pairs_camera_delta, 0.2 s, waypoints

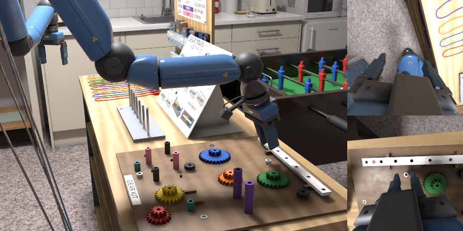R 255 69 1122, 34 83 44, 38 30 -87, 27. L -507 -230 1786, 3 94 34, 95 8 -31, 94. Base. Camera 524, -3 -94 -34

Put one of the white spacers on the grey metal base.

R: position x=+1 y=+4 z=+2 | L: position x=+0 y=+0 z=+0 | base forward=+0 left=+0 turn_left=+0.0
